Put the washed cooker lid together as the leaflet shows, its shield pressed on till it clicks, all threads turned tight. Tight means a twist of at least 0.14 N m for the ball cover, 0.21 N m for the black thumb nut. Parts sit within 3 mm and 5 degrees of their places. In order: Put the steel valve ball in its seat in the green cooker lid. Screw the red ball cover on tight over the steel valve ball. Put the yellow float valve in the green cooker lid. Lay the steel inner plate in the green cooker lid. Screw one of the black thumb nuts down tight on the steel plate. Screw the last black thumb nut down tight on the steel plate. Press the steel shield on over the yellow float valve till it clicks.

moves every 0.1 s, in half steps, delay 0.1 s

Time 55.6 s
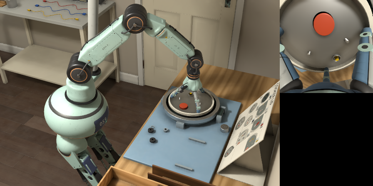C536 R558781613498600505476495597142t500394629i584548640m416549640e491664608

Ri520513472m480514472
Rt500477475i520513472m481514472
Ri520513472m481514472
Ri520513472m481514472
Ri520513472m481514472
Rt500476475i520513472m481514472
Ri520512472m481513472
Rt500476475i521512472m481513472
Rt500502505i500500496m500501496
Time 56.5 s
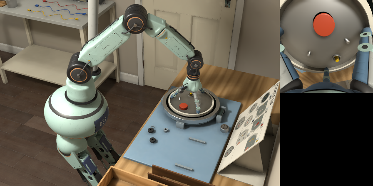C536 R558781612498600505476495597142t500394629i584549640m416549640e492664608

R500498500t500509509i498499499m503499499
R500496500t500512510i497498500m503498500
R500494500t500512507m503498501
R500492500m501499501
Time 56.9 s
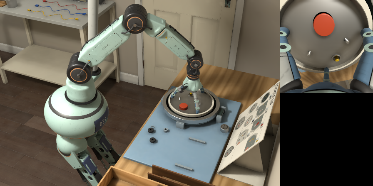C536 R558780612498600505476495597142t500405639i582547639m418547639e491664608

R500490500t500502501
R500488500
R500488500
R500492500
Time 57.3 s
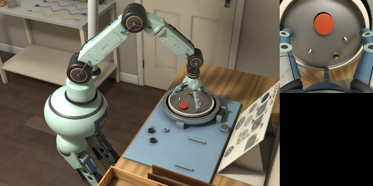C536 R558778612498600505476495597142t500407640i581547640m419547640e490663608

R500496500
hold
hold
R493484495t500504503i495497503m505497503
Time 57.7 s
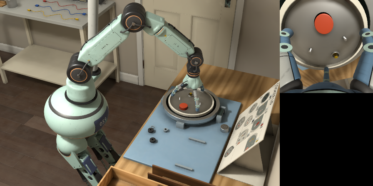C536 R558777612498600505476495597142t500407640i581547640m419547640e490662608

R483468488500498500500t500512507i489494507m511493507
R466468477500494500500
R451480464500490500500t500510504i491495504m509495504
R444490458500488500500t500507501i491495502m508495502
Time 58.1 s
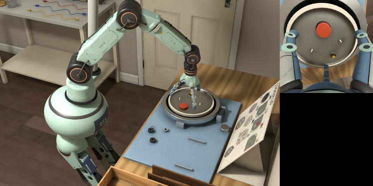C536 R551771607498600505472495596142t500418646i571541646m429541646e483656606

R443494457499484498500i488493501m512493501
R440494456497482499500t500504500i489494500m511494500
R440496456498480501500t500505500i490494500m510495500
R443498457498480501500t500510500i491495500m510495500
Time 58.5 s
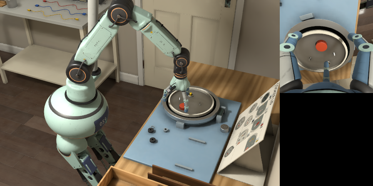C536 R538770598498600504460496591122t500425647i558533647m442533647e475650602

R444500458497482499500t500510500i490494500m510494500
R441500458497482499500t500509500i490494500m510494500
R441500458497482499500t500508500i490494500m510494500
R443500457497482499500t500508500i490494500m510494500
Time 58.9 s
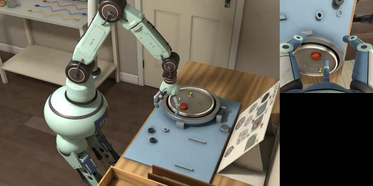C536 R525770588499600502447498585097t500437647i546527647m454527647e467646600

R443502457498482501500t500509500i490494500m510494500
R441504458498482501500t500509500i490494500m510494500
R443506457497482499500t500510500i490494500m510494500
R444512458497482499500t500510500i489494500m511494500
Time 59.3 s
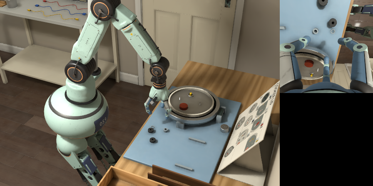C536 R513771579500600501436499577072t500448647i535520647m465520647e460643598

R448520461498484501500t500511500i495497500m505497500
R461526470498488501500t500512500i495497500m505497500
R478526482498492501500t500512500i497498500m503498500
R490516494t500509500i499499500m501499500
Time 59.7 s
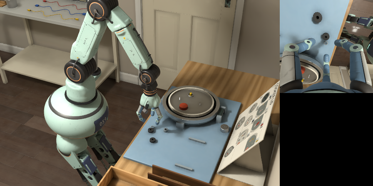C536 R504776572500600500429500570052t500462647i528516647m472516647e460643595

Rt500507498i488493496m511493496
R500500500t500505500i499500500m501499500
Rt500509497i489494496m511494496
R502504499t500499500i503502501m497502501
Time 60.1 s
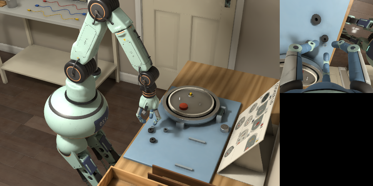C536 R504777572500600500429500570037t500471646i522513645m478512645e460643595

R503520496t500499501i504502501m496503501
R505538491
R505548491500502500500t500500501
R505552496
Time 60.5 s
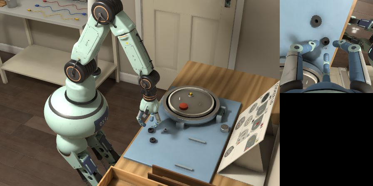C536 R505784570500600500429500571043t500470647i525514646m475515646e466647591

R502542499
R500528500t500505500i496498500m504498500
R498516501
Rt500505500i496498500
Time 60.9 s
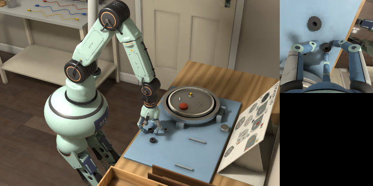C536 R505791570499600500429500571038t500473647i523513646m476514646e471651589

Rt500505500i496498500m504498500
R500500500500502500500t500505500i496498500m503498500
Rt500505500i496498500m503498500
Rt500505500i496498500m504498500
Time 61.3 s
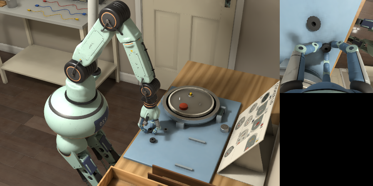C536 R505791570500600500430500571028t500479647i519511646m480512646e471651589

Rt500505500i496498500m504498500
Rt500505500i496497500m504498500
Rt500504498i495497498m504497498
Rt500511494i485491492m514491492
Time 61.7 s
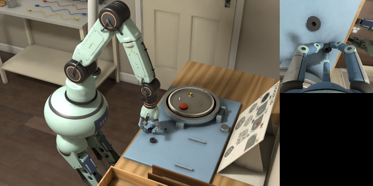C536 R505791570500600500430500571023t500483647i517510647m482511647e471651589

Rt500519489i477486484m523486485
Rt500521488i475485482m525485483
Rt500520489i476486484
Ri476487485
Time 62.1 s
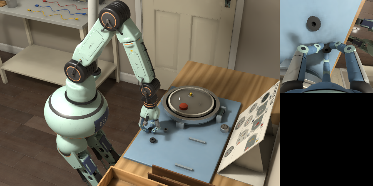C536 R505791570500600500430500571019t500484646i515508645m483510646e471651589

hold
hold
R500478500500498500500
R504452505500494500500
R520424522500486500500
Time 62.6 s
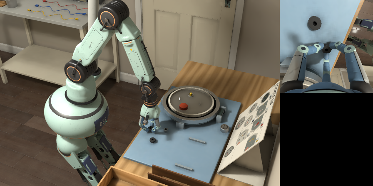C536 R506786571500600500429500570019t500484646i515509645m483510646e467648591

R537414544500478500500
R558428567500472500500
R575452586500466500500
R584476595503464501500
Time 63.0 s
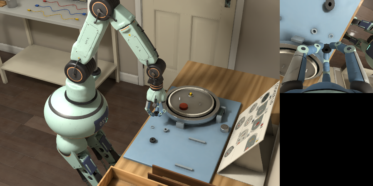C536 R517771584500600499416500554019t500484646i515509645m483510646e462643600

R586490598503466501500
R584500599502466499500i476488485
R583504597502466499500
R575508588502466499500
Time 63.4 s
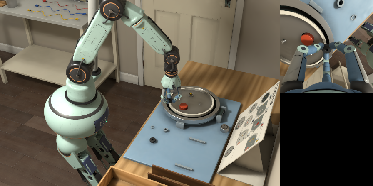C536 R535769606499600499405500530019t500484646i515509645m482510646e472648607

R562514572502466499500
R542520549502474499500
R521524525502482499500
R508516507
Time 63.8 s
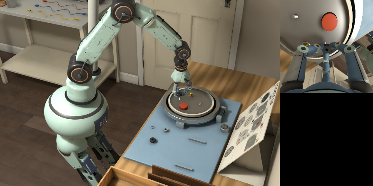C536 R545773617499600499401499511019t500484646i515509645m482510646e480653611

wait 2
R500500500
hold
R500502500
R500504500
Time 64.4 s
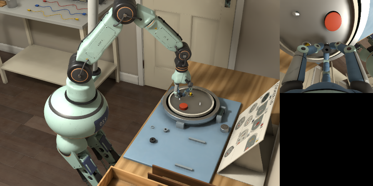C536 R545774617500600500401500510019t500484646i515509645m482510646e480654611

R500506500
R500508500
R500510500
R500510500
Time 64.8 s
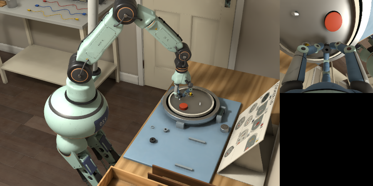C536 R545775617500600500401500510019t500484646i515509645m482510646e481654611

R500510500
R500510500i476489485m526485483
R500508500
R500508500
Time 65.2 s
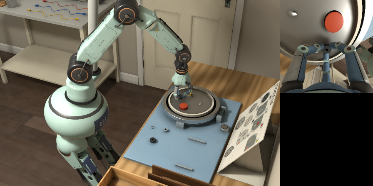C536 R545777617500600500401500510019t500484646i515509645m482510646e483655611

hold
hold
R500504500500526500500
R499504498500554500500
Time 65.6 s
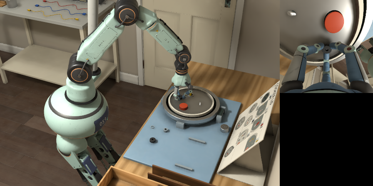C536 R545778617500600500402500518019t500484646i515509645m483510646e483655611

R499504498500578500500
R497504499500596500500
R497504499498604501500
R497504499498606501500
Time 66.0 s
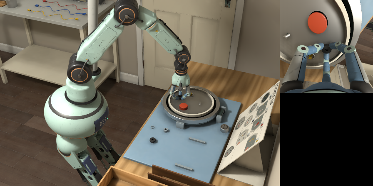C536 R544778617500600500433500575019t500484646i515509645m483510646e482655611

R498504501500604500500
R498504501500606500500
R498504501500606500500
R498504501500606500500
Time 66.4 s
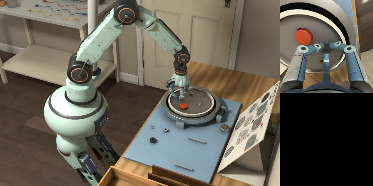C536 R544778617501600500505500600019t500484646i515509645m483510646e482655611

R498504501501604502500
R499504503501606502500
R501504502500608500500t499518490m526485483
R501504502498606501500
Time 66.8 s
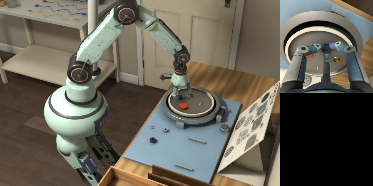C536 R544778618501600500574500567019t500484646i515509645m483511646e482655611

R501504502501604502500
R501504502500604500500
R501504502500606500500
R503504501500604500500
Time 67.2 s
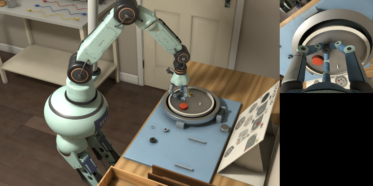C536 R544778618500600500600500497019t500484646i515509645m483511646e482655612

R503504501500606500500
R503504501500606500500
R502504499500606500500t499518490i475490486
R502504499500604500500
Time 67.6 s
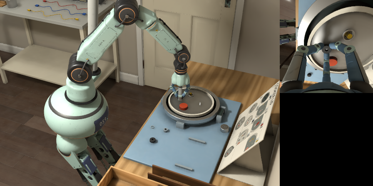C536 R544778618500600500568500427019t500484646i515509645m483511645e482655612

R502504499500604500500
R502504499500606500500
R501504497500606500500
R501504497500606500500
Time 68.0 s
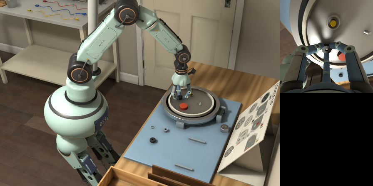C536 R545778618500600500498500400019t500484646i515509646m483510646e483656612

R501504497500608500500
R501504497500606500500
R501504497500604500500
R501504497500602500500
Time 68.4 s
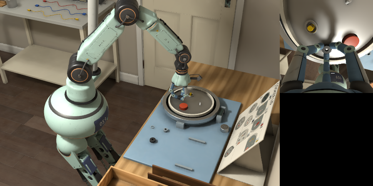C536 R545778618500600500428500430019t500484646i515509646m483510646e483656611

R499504498500584500500
R499504498500558500500t499514493i481492490m520488488
R499504498500524500500t500505498i493497497m507496497
R499504498500490500500t500499500i501500500m499500500
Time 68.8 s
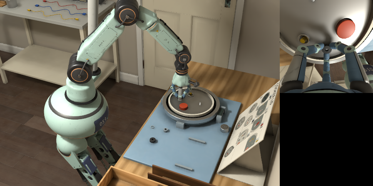C536 R545778618500600500406500467020t500484646i515509646m482511646e483656611

R498504501500448500500t500497500i503501500m498501500
R498504501500416500500t500496500i504502500m498502500
R497504499500400500500
R497500499500398500500m499502500
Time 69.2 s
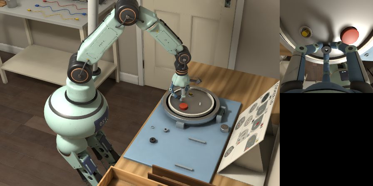C536 R545779618500600500436500423028t500479646i519511646m479512646e483656611

R498500501500396500500m500501500
R498500501500398500500m502499500
R498500501500398500500
R500500500500398500500t500501499
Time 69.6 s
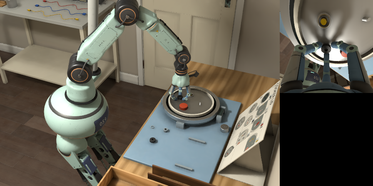C536 R544779618500600500508500400028t500479646i519512646m480512646e483656611

R500500500500396500500
R500500500500396500500t500499500m499500500
R500500500500396500500t500498500m499500500
R500500500500398500500
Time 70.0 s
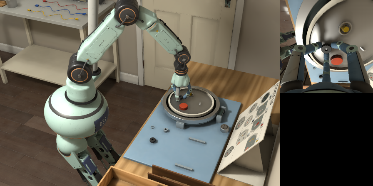C536 R544779618500600500575500434029t500478646i519512646m481512646e483656611

R500500500501398502500i501500500
R500500500501398502500t500499501i501500501m499500501
R500500500500398500500t500499501
R500500500500398500500i501500501
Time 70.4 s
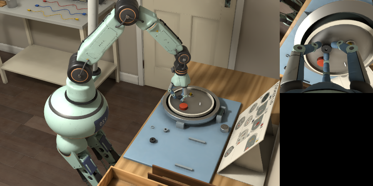C536 R544779618500600500600500506031t500476646i520512647m480512647e483656611

R500500500500398500500m499500500
R500500500500398500500
R500500500500398500500
R500500500500396500500
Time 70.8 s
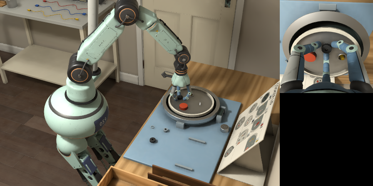C536 R544779618500600500568500574032t500476647i521512647m479512647e483656611

R500500500500398500500
R500500500500398500500
R500500500500398500500
R500500500500398500500
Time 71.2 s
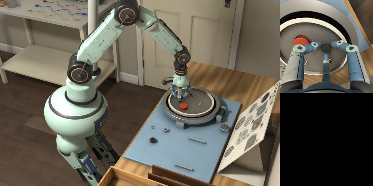C536 R544779618500600500497500600032t500476647i521512647m479512647e483655611

R500500500500396500500
R500500500500398500500
R500500500500398500500
R500500500500398500500
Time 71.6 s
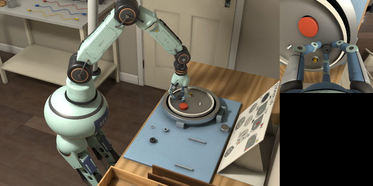C536 R544779618500600500428500570032t500476647i521512647m479512647e483655611

R500500500500408500500
R500500500500422500500t500505500i495497500m505498500
R500500500500444500500
R500500500500464500500t500505500i495497500m505498500
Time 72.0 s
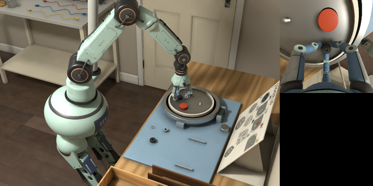C536 R544779618500600500402500519026t500479647i518510647m481511647e483656611

R500500500500482500500t500501500i495497500m505497500
R500500500500494500500t500505498i494497497m506497497
Rt500513494i485491491m516492491
Rt500520490i476486484m524487484
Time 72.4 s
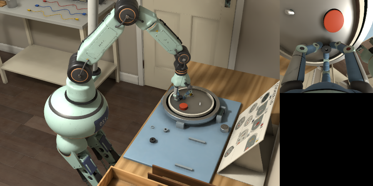C536 R544779618500600500401500511022t500480647i516509647m483509647e483656611

R500500500500504500500t500522488i474484482m527486482
R500498500500526500500m526486483
R500498500500554500500
R499498498500578500500t500520489i474485482
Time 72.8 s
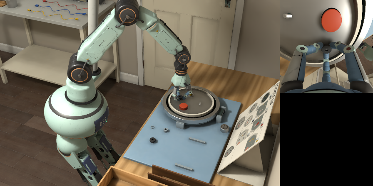C536 R545779618500600500405500530020t500482646i516509647m484509646e483656611

R499498498500594500500
R500498500500602500500
R500498500500606500500
R500498500500604500500
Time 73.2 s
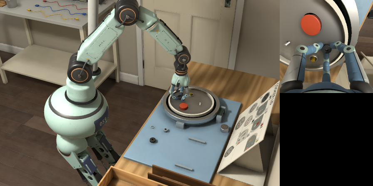C536 R544779618500600500450500586020t500482646i516509646m484509646e483656611

R500498500500604500500
R500498500500602500500
R500498500500604500500
R500498500500604500500
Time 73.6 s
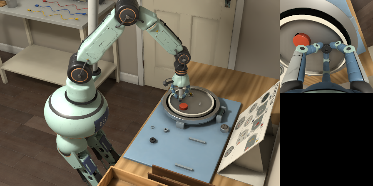C536 R544779618500600500525500597020t500482646i516509647m484509646e483656611

R500498500500604500500
R500498500500604500500
R500498500500604500500
R500498500500604500500
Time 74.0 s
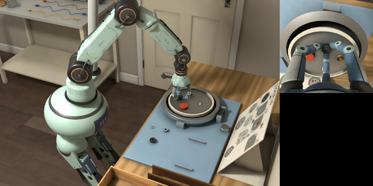C536 R544779618500600500586500551020t500482646i516509647m484509646e483656611

R500498500500604500500m525488484
R500498500500604500500
R500498500500604500500
R502498499500604500500
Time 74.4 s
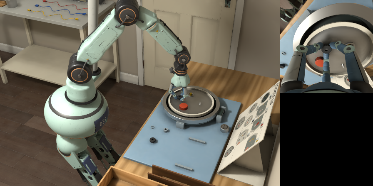C536 R544779618500600500597500476020t500482646i516509647m484509646e483656611

R502498499500604500500
R500498500500604500500
R500498500500602500500
R502498499498604501500
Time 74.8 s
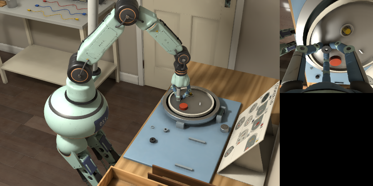C536 R544779618500600500553500415020t500482646i516509646m484509646e483656611

R502498499498604501500
R499498498500604500500
R499498498500604500500
R499498498500606500500
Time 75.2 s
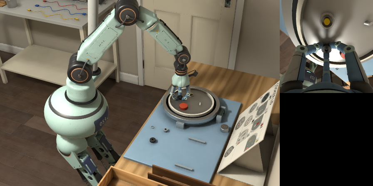C536 R544779618500600500477500403020t500482646i516508646m484509646e483656611

R499498498500604500500
R499498498500604500500
R499498498500600500500
R499498498498582501500
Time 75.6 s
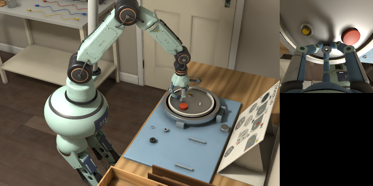C536 R544779618500600500416500445020t500482646i516509646m484509646e483656611

R499498498498558501500t500515493i479488487m520490489
R499498498500522500500t500505498i492496497m507496497
R499498498500488500500t500499500i501500500m499500500
R500500500500448500500t500497500i503502500m498501500
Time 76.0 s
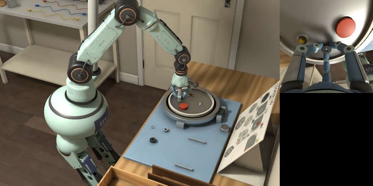C536 R544779618500600500407500463022t500480647i516509647m483509647e483656611

R500500500500414500500t500496500i504502500m497503500
R500500500500400500500
R500500500500396500500t500499500
R500500500500398500500t500499500i502501500
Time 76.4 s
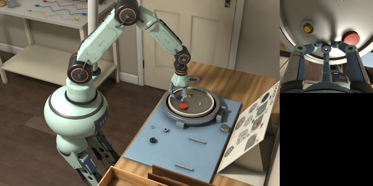C536 R545779618500600500453500412030t500477647i520511647m480512647e483656611

R500500500501398502500
R500500500501398502500m499500500
R500500500500398500500
R500500500502398499500
